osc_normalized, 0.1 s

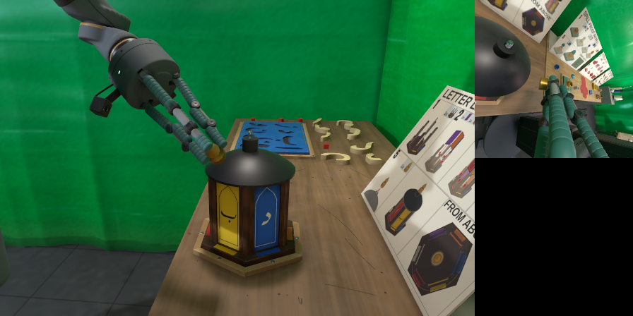R 300 -299 219, -47 -69 -54, -14 -55 82, 23. Base. Camera -200 -404 383, 93 11 -34, 12 -99 0

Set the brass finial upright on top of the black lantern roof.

[0.062, -0.031, 0.084, -0.002, 0.293, 0.063, 0.69, 0.000, 0.000, 0.000]
